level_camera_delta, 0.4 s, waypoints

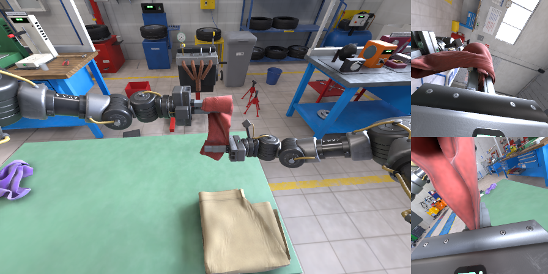R 8 417 364, -100 0 0, 0 34 94, 4. L 29 267 395, 100 0 0, 0 -99 11, 7. Base. Head 0 45. Camera 1507, 0 71 71, 100 0 0

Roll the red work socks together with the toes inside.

R500478461465500500496 L500500499500500500499 B500500500
